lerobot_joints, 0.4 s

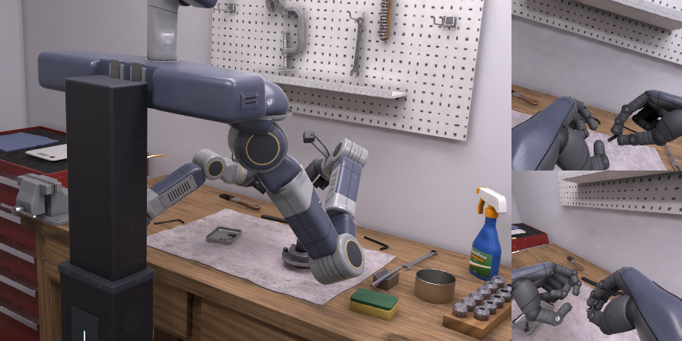R joints 42 38 -53 99 66 -69 11, 503 -47 180, -11 60 -79, 89 41 18, 1, tips 15 39 124, 24 54 125, 7 56 125, -10 42 59, -21 41 53. L joints 82 -6 -106 116 -10 -49 63, 492 -8 168, 44 -70 -57, -89 -43 -15, 9, tips 18 -30 106, 18 -64 108, 6 -44 74, -10 -40 66, -21 -39 60. Torso joints 679. Base. Camera -932 -956 677, 78 57 -26, 60 -80 4
{"right_j1.pos": 41.7, "right_j2.pos": 38.0, "right_j3.pos": -53.4, "right_j4.pos": 99.1, "right_j5.pos": 65.9, "right_j6.pos": -69.1, "right_j7.pos": 10.7, "right_grip.pos": 1, "right_thumb_x.pos": 15.0, "right_thumb_y.pos": 38.6, "right_thumb_z.pos": 124.1, "right_index_x.pos": 24.1, "right_index_y.pos": 53.8, "right_index_z.pos": 125.0, "right_middle_x.pos": 6.5, "right_middle_y.pos": 55.7, "right_middle_z.pos": 125.1, "right_ring_x.pos": -9.9, "right_ring_y.pos": 42.0, "right_ring_z.pos": 58.5, "right_little_x.pos": -21.2, "right_little_y.pos": 40.7, "right_little_z.pos": 53.1, "left_j1.pos": 81.8, "left_j2.pos": -6.0, "left_j3.pos": -106.0, "left_j4.pos": 116.3, "left_j5.pos": -10.0, "left_j6.pos": -49.1, "left_j7.pos": 63.3, "left_grip.pos": 9, "left_thumb_x.pos": 18.1, "left_thumb_y.pos": -30.2, "left_thumb_z.pos": 106.0, "left_index_x.pos": 17.8, "left_index_y.pos": -63.7, "left_index_z.pos": 107.6, "left_middle_x.pos": 6.2, "left_middle_y.pos": -43.8, "left_middle_z.pos": 74.4, "left_ring_x.pos": -9.9, "left_ring_y.pos": -39.9, "left_ring_z.pos": 65.9, "left_little_x.pos": -21.0, "left_little_y.pos": -38.9, "left_little_z.pos": 59.7, "t1.pos": 678.7, "forward.pos": 0.0, "left.pos": 0.0, "turn_left.pos": 0.0}

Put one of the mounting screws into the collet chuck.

{"right_j1.pos": 42.5, "right_j2.pos": 40.0, "right_j3.pos": -52.9, "right_j4.pos": 99.2, "right_j5.pos": 67.7, "right_j6.pos": -70.2, "right_j7.pos": 11.3, "right_grip.pos": 0, "right_thumb_x.pos": 14.0, "right_thumb_y.pos": 45.5, "right_thumb_z.pos": 122.1, "right_index_x.pos": 23.4, "right_index_y.pos": 52.5, "right_index_z.pos": 124.5, "right_middle_x.pos": 6.1, "right_middle_y.pos": 50.2, "right_middle_z.pos": 122.5, "right_ring_x.pos": -10.7, "right_ring_y.pos": 42.0, "right_ring_z.pos": 57.8, "right_little_x.pos": -21.1, "right_little_y.pos": 40.7, "right_little_z.pos": 52.3, "left_j1.pos": 81.3, "left_j2.pos": -4.4, "left_j3.pos": -105.6, "left_j4.pos": 117.8, "left_j5.pos": -9.0, "left_j6.pos": -50.3, "left_j7.pos": 64.0, "left_grip.pos": 9, "left_thumb_x.pos": 18.2, "left_thumb_y.pos": -30.9, "left_thumb_z.pos": 106.1, "left_index_x.pos": 17.8, "left_index_y.pos": -63.5, "left_index_z.pos": 107.5, "left_middle_x.pos": 6.2, "left_middle_y.pos": -43.1, "left_middle_z.pos": 73.7, "left_ring_x.pos": -10.0, "left_ring_y.pos": -40.2, "left_ring_z.pos": 65.1, "left_little_x.pos": -20.7, "left_little_y.pos": -38.8, "left_little_z.pos": 59.8, "t1.pos": 678.9, "forward.pos": 0.0, "left.pos": 0.0, "turn_left.pos": 0.0}
